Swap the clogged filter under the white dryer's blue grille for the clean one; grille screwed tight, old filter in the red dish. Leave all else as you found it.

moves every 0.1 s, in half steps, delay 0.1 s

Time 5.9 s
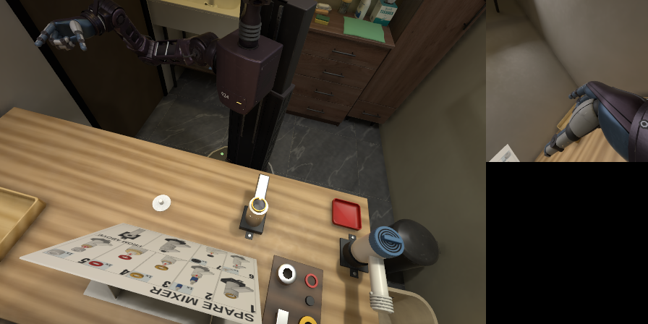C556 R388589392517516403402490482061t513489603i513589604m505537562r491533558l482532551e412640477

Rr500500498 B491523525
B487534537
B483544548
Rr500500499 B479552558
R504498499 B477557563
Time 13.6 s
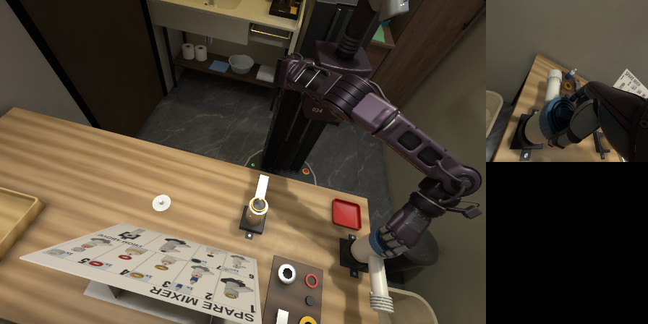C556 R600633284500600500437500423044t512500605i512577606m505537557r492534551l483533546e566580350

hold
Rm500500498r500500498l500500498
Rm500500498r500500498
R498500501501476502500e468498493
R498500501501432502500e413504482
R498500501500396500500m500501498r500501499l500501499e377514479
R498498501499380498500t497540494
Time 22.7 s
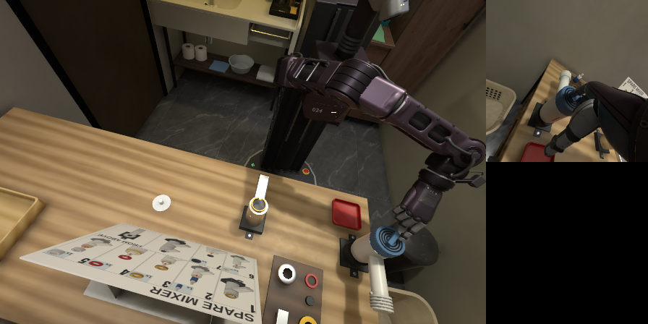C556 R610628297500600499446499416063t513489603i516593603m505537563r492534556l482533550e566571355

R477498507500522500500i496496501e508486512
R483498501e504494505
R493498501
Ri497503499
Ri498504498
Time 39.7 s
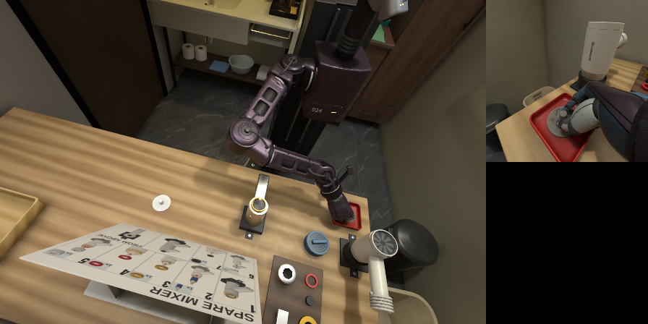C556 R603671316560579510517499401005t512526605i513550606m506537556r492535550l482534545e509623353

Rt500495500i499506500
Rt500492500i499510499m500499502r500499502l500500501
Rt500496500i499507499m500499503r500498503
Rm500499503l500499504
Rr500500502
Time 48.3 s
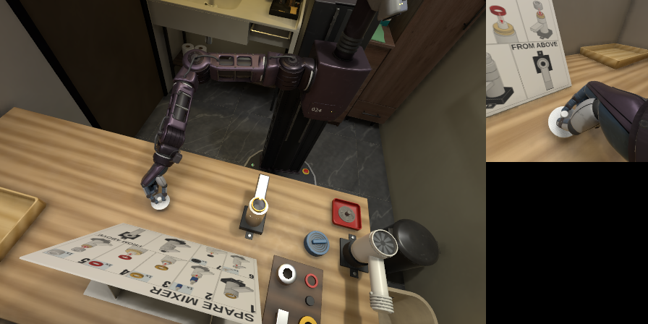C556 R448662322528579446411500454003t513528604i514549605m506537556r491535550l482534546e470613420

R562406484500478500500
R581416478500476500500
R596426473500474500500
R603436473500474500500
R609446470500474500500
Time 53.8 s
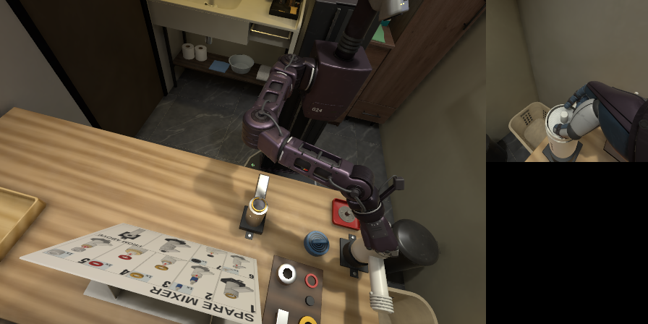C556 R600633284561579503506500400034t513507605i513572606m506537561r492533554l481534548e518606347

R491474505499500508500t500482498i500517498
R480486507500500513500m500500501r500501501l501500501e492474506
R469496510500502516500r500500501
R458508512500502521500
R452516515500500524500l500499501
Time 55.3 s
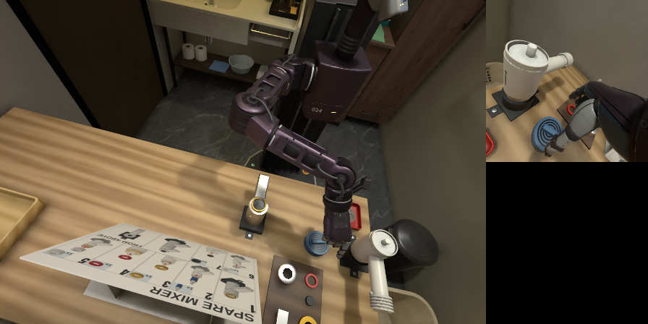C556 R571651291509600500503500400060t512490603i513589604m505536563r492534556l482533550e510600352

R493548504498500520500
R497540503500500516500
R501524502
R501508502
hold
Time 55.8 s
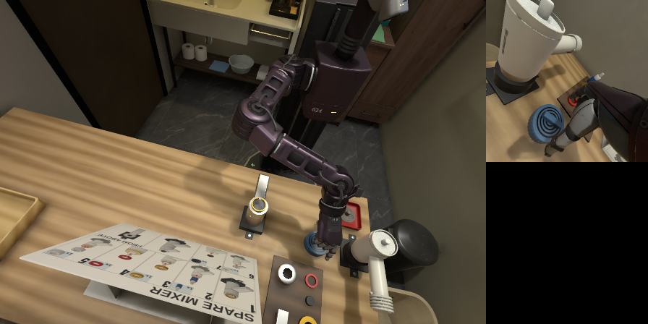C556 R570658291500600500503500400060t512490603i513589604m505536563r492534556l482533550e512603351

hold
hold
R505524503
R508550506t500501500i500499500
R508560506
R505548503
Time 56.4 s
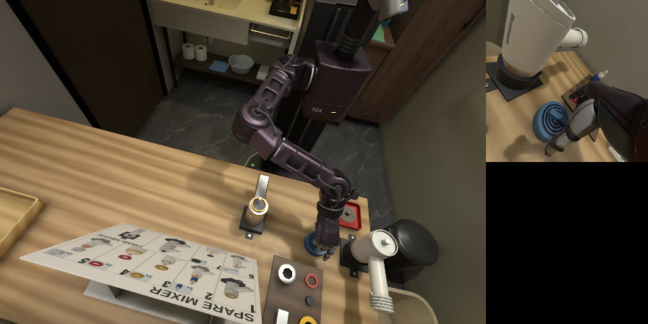C556 R571666291500600500503500400059t513491603i513588604m505536563r492534556l482533550e513607350

R504526502
Re500502500
R501500502
Rt500508501i500492501
Rt500511502i500490502
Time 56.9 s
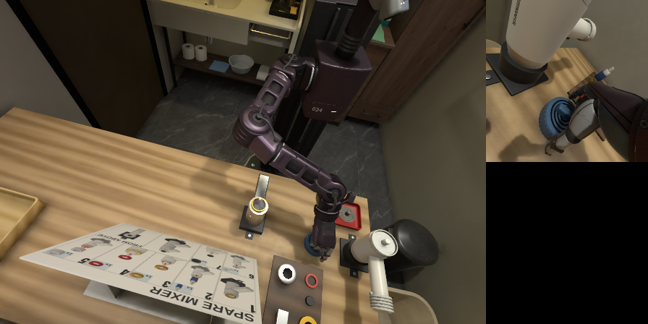C556 R571670291500600500503500400056t513492604i513586604m505536563r492534556l482533550e513609349

Rt500519503i500481503m500500498r500500498l500500499
Rt500506500i500493500m499500500r500501500l501500500
Rt500509501i500490501m500500499
Rt501524499i502476499m500500498r500500498l500500498
Rt502539496i503462495l500500498
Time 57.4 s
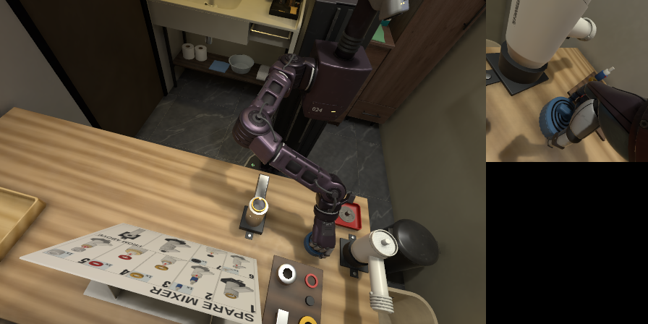C556 R571670291500600500503500400044t513500605i513578606m505537561r492534554l482533549e513609349

Rt502540495i503461494m500500497
Rt503540494i503461493m500500497r500500498l501501498
Rr500500498
Rm500500497r500500498l501500498
Rr500500498l500500498
hold
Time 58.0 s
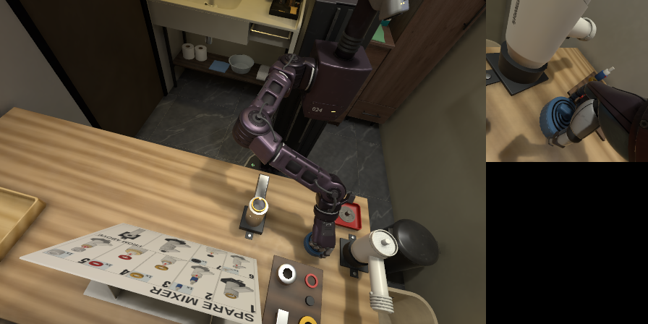C556 R571670291500600500503500400043t513501605i513577606m505537556r492534551l483533546e513609349

Rm500500498r500500498l500500498
hold
hold
R501480502m500501498r500501499l500501499
R503458503498498501500
R504428502498492501500e491458508
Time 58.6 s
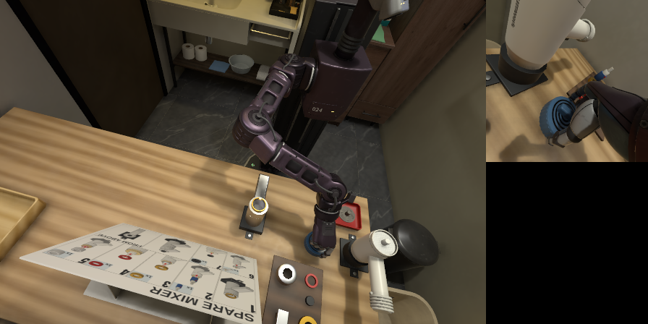C556 R571665291500600500504500400044t513501605i513578606m505538553r492534548l482534543e513607350

R507410502500486500500e491446511
R510394499500480500500r499501499l500501499e490442513
R513390500500478500500e495446512
R519388497500474500500e503446510
R526392496500474500500
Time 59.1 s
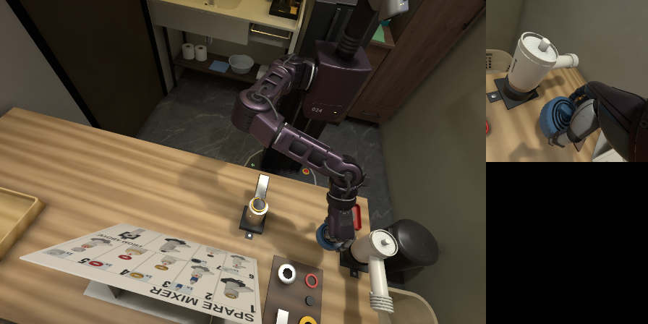C556 R573642291500600499520500402044t513501605i513578606m505538553r491535547l482535543e512594352

R535396494500474500500
R545402491500476500500
R562416486500476500500
R578436483500476500500
R590470479500476500500
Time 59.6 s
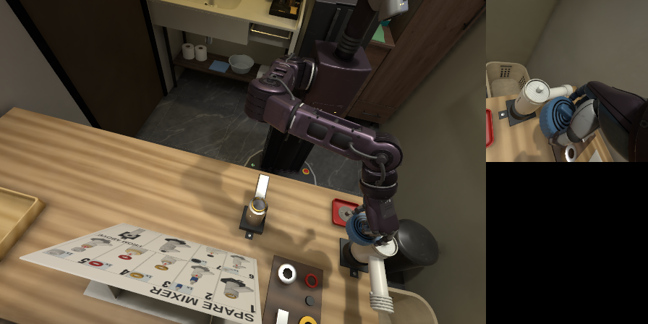C556 R587619287500600500542500409044t513501605i513578606m505538553r491535547l482535543e522586350

R591502477500476500500e580506474
R572530483500480500500
R549538490498486501500
R523528496
hold
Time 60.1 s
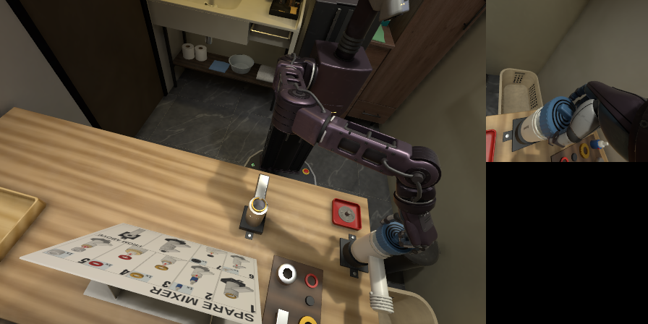C556 R600624284499600500553501415044t513501605i513578606m505538553r491535547l482535543e536589345

R501500502499500498500
hold
R501500502
R501508502
R501522502
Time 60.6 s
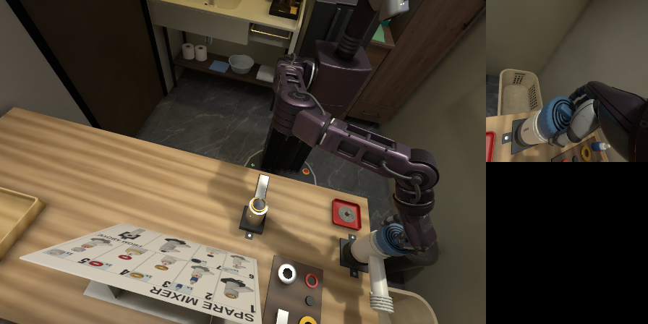C556 R600626284500600500553500415044t513501605i513578606m505538553r491535547l482535543e535590345

R500528500
R500526500
R501520502
R503516503
R501512502
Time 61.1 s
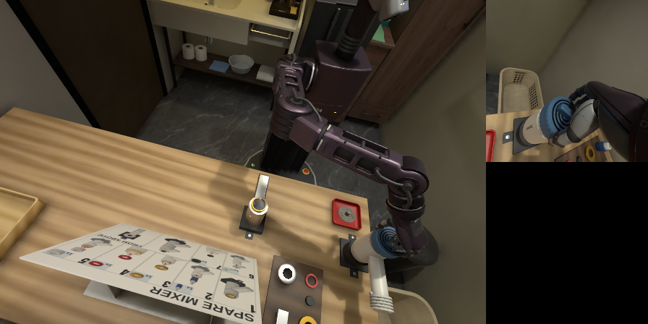C556 R600631284500600500553500415044t513501605i513577606m505538553r491535547l482535543e534593345

hold
R500504500500524500500
R500504500502568499500
R502502499502604499500e556456504
R502502499500618500500e588440511
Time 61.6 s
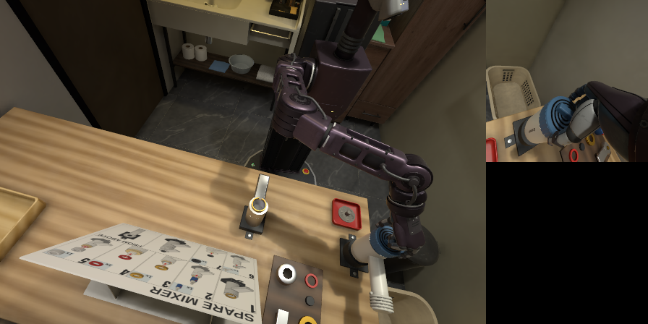C556 R600632284501600501509501400044t513501605i513577606m505538553r491535547l482535543e539589345

R500502500500622503500
R500504500501624504500e636466521
R500502500500598503500e626472527
R500500500498554501500
hold
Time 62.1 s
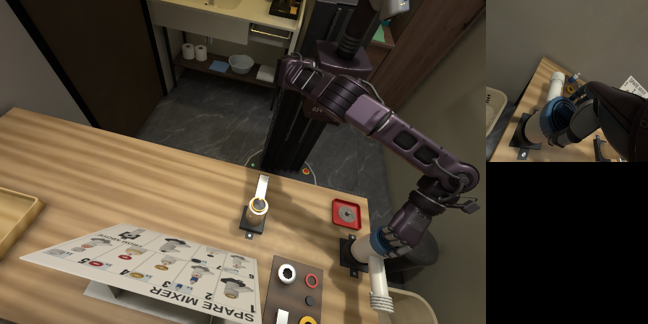C556 R600632284500600500439500421044t513501605i513577606m505538553r491535547l482535543e565580349

hold
hold
R500500500500500500500
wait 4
Rt504540494r500501499
hold
hold
Rt502529498i501472498
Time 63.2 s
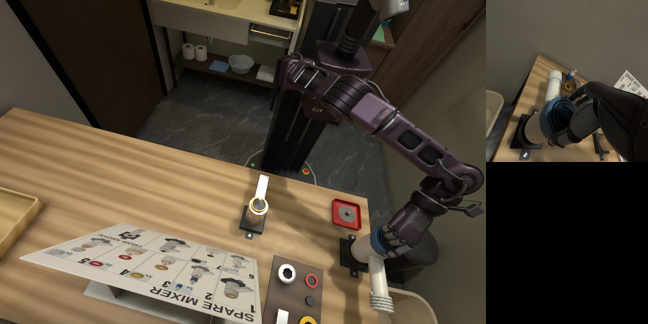C556 R600632284500600500438500422044t513500605i513577606m505538553r491536547l482535542e565581350

Rt500508501i500492501
Rt499499500i500501500
Rt500497500i501503500
Rt500496500i501506500r500499501
Rt500492499i500511498m500499504r500499503l500500502
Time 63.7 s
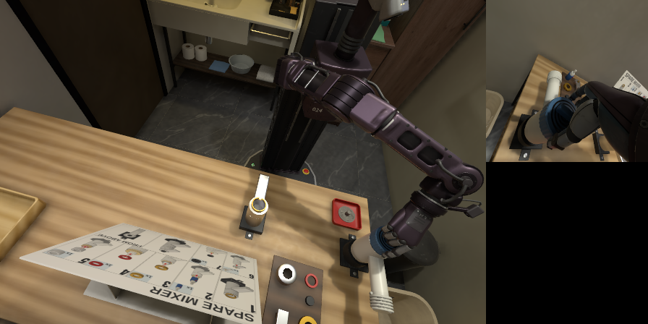C556 R600632284500600500438500422051t513496605i513581606m505538553r491536547l482535542e565581349

Rt500492498i500508498m500498506l500499503
Rt500495499m500499507r500499506l501498505
Rt500499500m500500505l500499503
Rm500501504r500500503l501499504
Rr500500502l500499502
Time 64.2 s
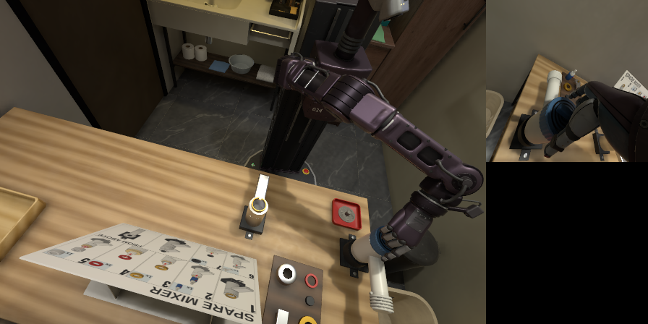C556 R600632284500600500438500422060t513490603i513589604m505537562r491534554l482533549e565581349

Rr500500502l501499502
Rl500500501
Rl500500501
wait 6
R500496503
R500484503e506486508
R501474504500498500500
R503476513498490501500
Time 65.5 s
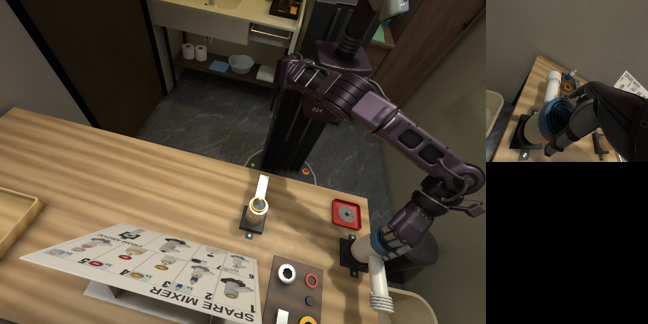C556 R600629284500600500438500421061t513490603i513589604m505537562r491534555l482533550e566579351

R501486523500480500500e462480501
R497494534500474500500e443480498
R495498541500474500500e436486496
R498498547500474500500e440486501
R499500551500474500500e450476509
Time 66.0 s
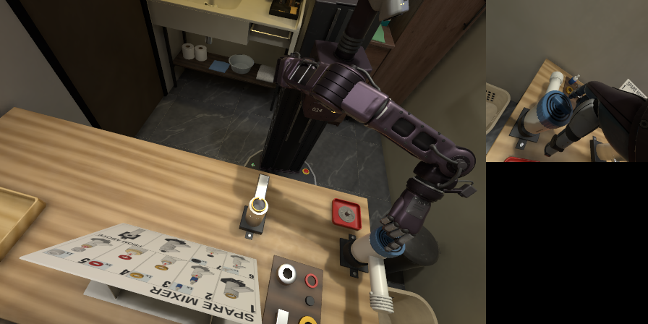C556 R599628293500600500456500410061t513490603i513589604m505537562r491534555l482533550e554574351

R502500548500474500500e466466519
R505498543500476500500e478464521
R514500532502476499500e488478513
R522500523502474499500i499497501e492490506
R528500511500472500500i500496502
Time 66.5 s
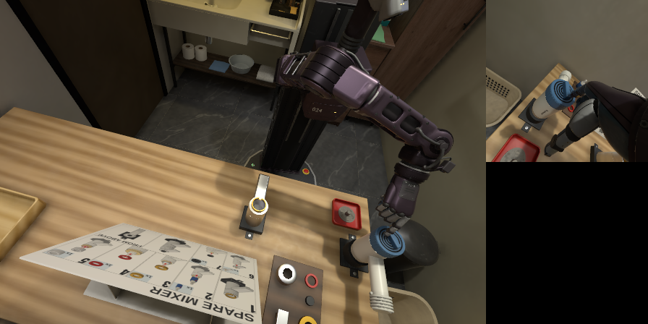C556 R602628300500600500477500403062t513490603i512591603m505537562r491534555l482533550e548568354

R527500498500474500500
R523500483500474500500i502496502
R513500473500474500500
R500500466500474500500i503502500
R486500465500474500500i502504499
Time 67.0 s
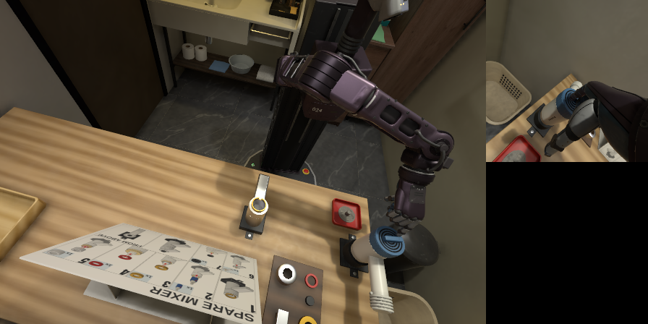C556 R605628296500600500496500400058t513490603i513583606m505537562r491534555l482533550e547571352

R473500468500474500500i502506498
R464502473500474500500i500507498
R456502485500474500500i499506498
R453500498500474500500
R455500512499474498500i498505498e439498512
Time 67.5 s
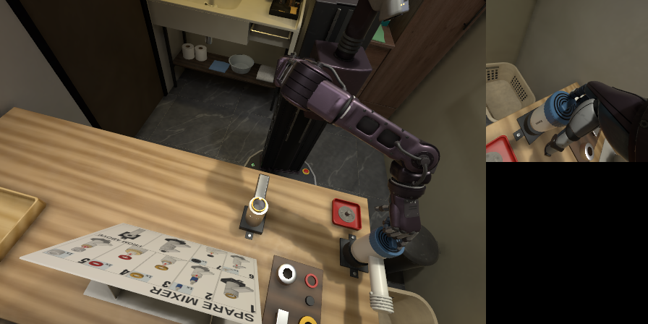C556 R596628291500600500521500402062t513490603i515591603m505537562r491534555l482533550e535575351

R461500523500476500500i497502499e442498515
R472500532500476500500i497500500
R485500534500474500500i497497501
R499500533500474500500i498496502
R511500528500474500500i500494502
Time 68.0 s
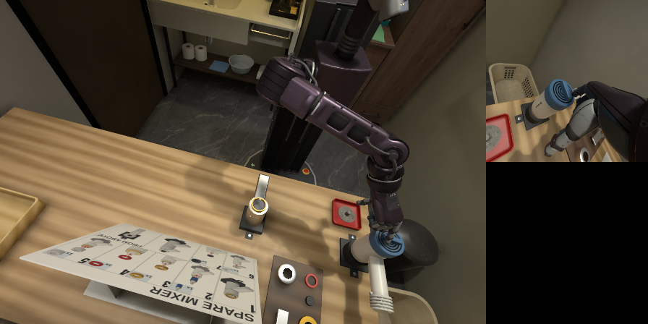C556 R590628297500600499540499408063t513490603i511594601m505537562r491534555l482533550e524576354

R521500519501474502500i501494503
R525500510500476500500i502494503
R521500506i503496502
R513498502500494500500i503499501
Ri503501500
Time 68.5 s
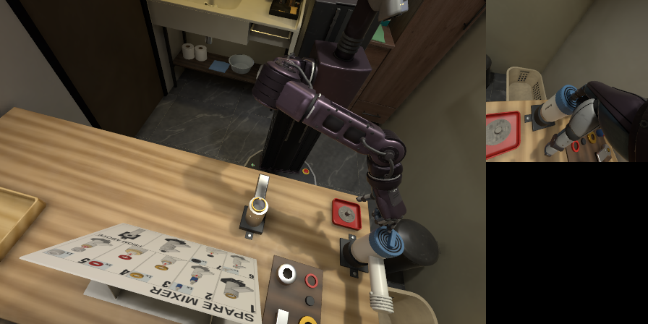C556 R594628299500600500553500415058t513490603i512584605m505537562r491534555l482533550e523578353

Ri503504499
Ri502505499
R504490499i502506498
R506474495i502507498
R512470477i502508497
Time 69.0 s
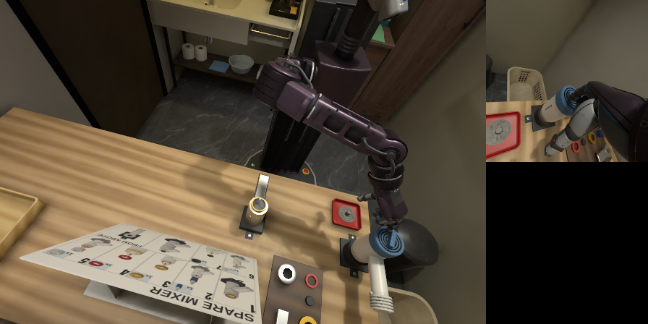C556 R594627299500600500553500415058t513490603i513583606m505537562r491534555l482533550e524578353

R520478456i501509497
R526494441i500504499e550514478
R526502435i499500500
R521510448
R514518467i499499500
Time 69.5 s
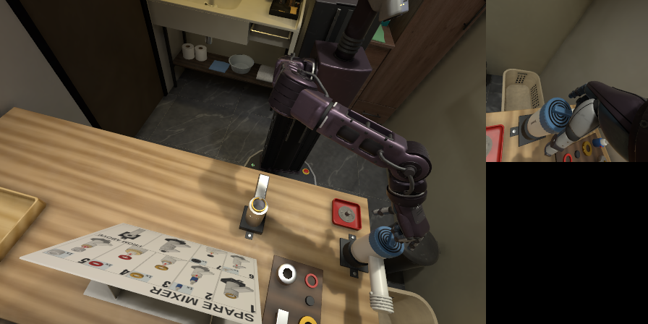C556 R599625286500600501553500416061t513490603i514590604m505537562r491534555l482533550e535581348

R507526486i499499500
R502530496t500501500i499499500
R501530502
R500524503
R501514504
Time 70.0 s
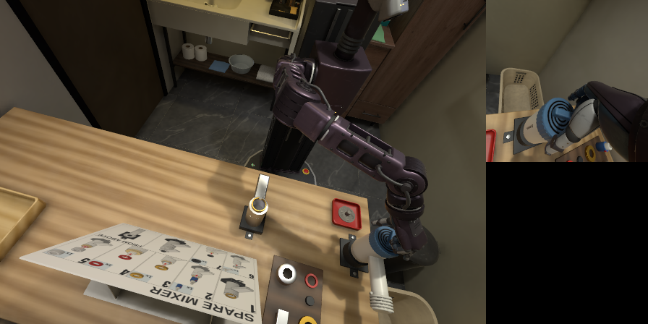C556 R600632284500600500553500415057t513491603i513585605m505537562r491534555l482533550e535585347

Ri500503499
R501500502
Rt500501501i500501500
Rt500516501i500488500
hold
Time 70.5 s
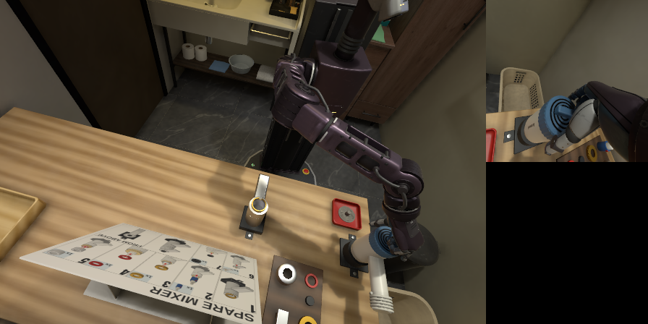C556 R600633284500600500553500415053t513494604i513583606m505537562r491534555l482533550e535586347

Ri500489500
Rt500506501i501494501
Rt500522501i501478502m500500498r500500498l501500498
Rt502537497i503463497m500500497
R503498503500516500500t502540495i503461495r500500498
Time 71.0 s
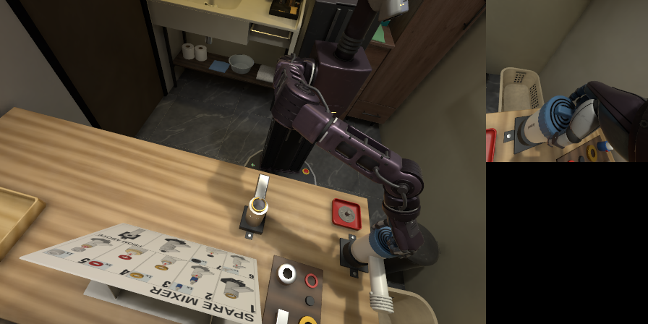C556 R600633284500600500553500415044t513500605i513577606m505537560r492534553l482533548e535586347

R503500503500542500500t502541494i503460493m500500497r500500498l501500498e522468507
R503500503500562500500r500500498
R503500503500568500500m500500497r500500498l500500498
R501500502501560502500t507540494r500500498l500500498
R500498500501546502500
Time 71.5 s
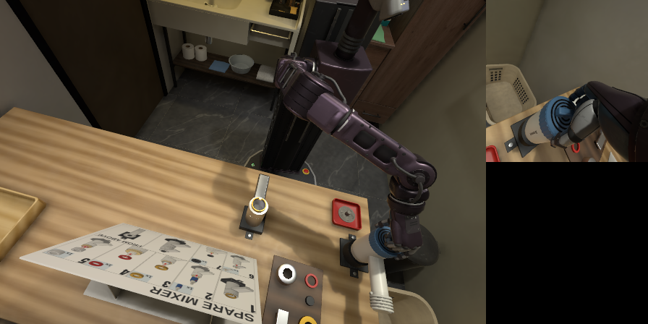C556 R600633284501600500512500401043t508501605i513577606m505537556r492534551l482533546e543579348

R500498500500534500500t510540494m500500498r500500498l500501498
R501498502500530500500
R500498503500526500500e527490504
R501500502500500500500t515540494i500461493m500501498r500501498l500501499
Rt518540494
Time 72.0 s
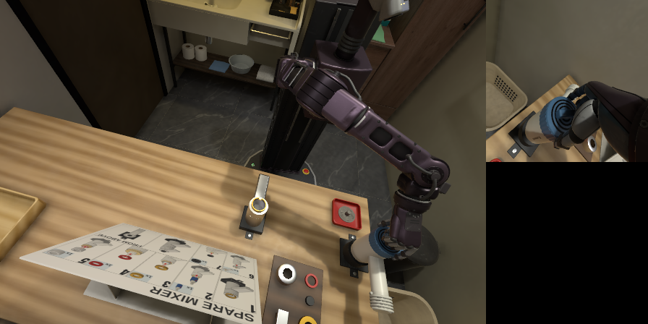C556 R600633284501600499494499400043t503502604i516577606m505537554r492534549l482534544e548577349

Rt520540494
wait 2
Rt516540494r500501499
R501498502t509519501i499482500r500501500
Rt500499500i500501500r500499500
Rt500498500i500502500r500499500
Rt500496500i499504500
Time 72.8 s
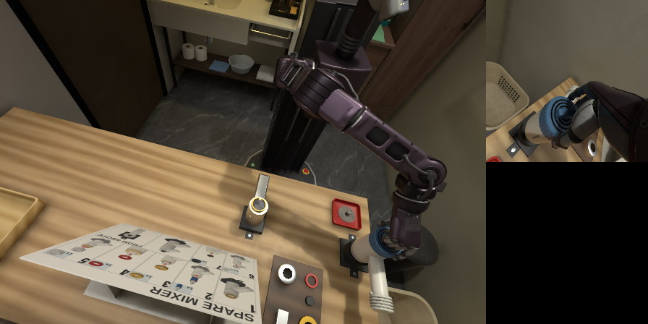C556 R600633284501600500497500400047t506498604i516579606m505538553r492535548l482535543e547577349

Rt503492499i499508498m500499503r500500502l500500501
Rt505491499i498508498m500499506r500499503l501498502
Rt505494499m500498506r500501504l500499504
Rt504498500m500500506r500500505l500499503
Rt502500500i499502499m500500504r500500504
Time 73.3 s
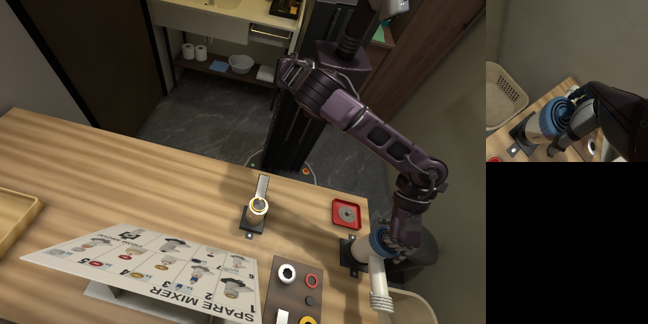C556 R600633284501600500496500400060t511490603i514588604m505536559r492535552l482533547e547577349

Rr500499503l500500501
Rl500500501
Rt501499500m500500501r500500501l500500501
R501486502l500500501
R501466502i500503499l501500502
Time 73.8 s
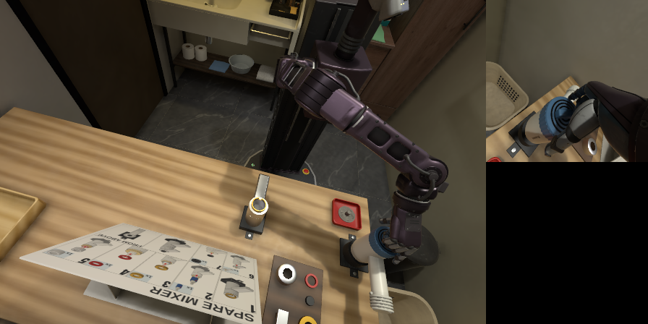C556 R600631284501600500496500400060t513489603i513586605m505537562r492534555l482533548e547577349

R498450507498502494500
R496446514498502486500
R490450525498504476500
R485450534498506467500
R480452544497508463500
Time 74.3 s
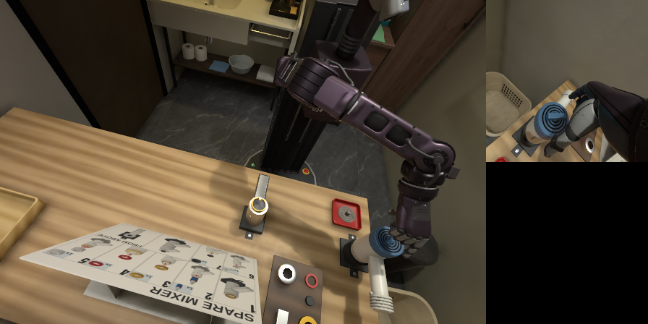C556 R598619289519598498492499400061t513489603i513588604m505537562r492534555l482533550e538572352

R479454549497508463500
R479458552497506463500
R480458551497506463500
R479462552497506463500
R479464552497508466500
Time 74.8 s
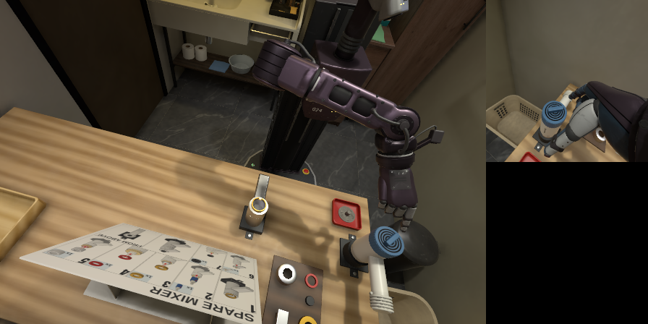C556 R593608301548587492486499401061t513489603i513588604m505537562r492534555l482533550e518569360

R482470547497506469500e439498536
R487476540499504474500
R492486525500502484500
R498494513
hold
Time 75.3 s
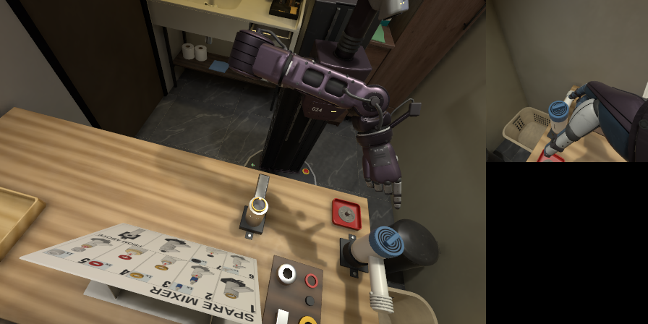C556 R591604307560579490483500401061t513489603i513588604m505537562r492534555l482533550e508569366

R503500500500500500500
hold
hold
hold
hold
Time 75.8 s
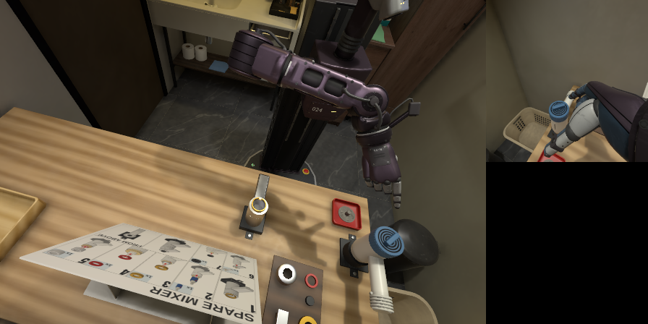C556 R591604307561579490483500401061t513489603i513588604m505537562r492534555l482533550e508569366

hold
hold
hold
hold
hold
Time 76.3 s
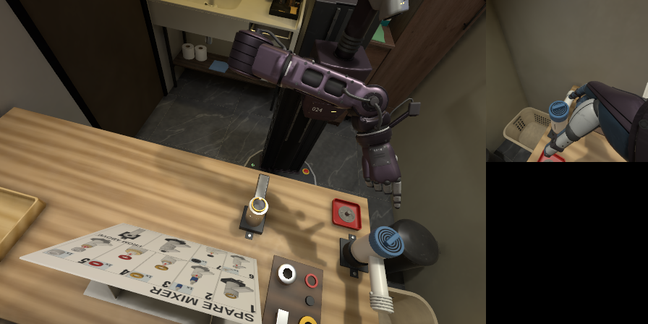C556 R591604307561579490483500401061t513489603i513588604m505537562r492534555l482533550e508569366

done
